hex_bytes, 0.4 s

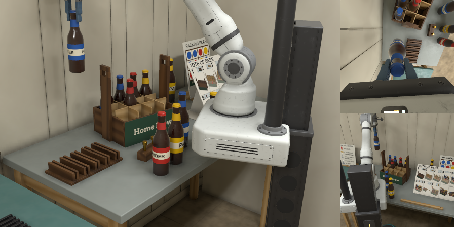R -348 228 1576, 0 100 0, 90 0 -43, 31. Base. Camera 733, 1 35 94, 100 -2 0

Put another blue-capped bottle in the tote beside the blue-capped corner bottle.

BA8A7F6567FE7FDA63FFF800800800
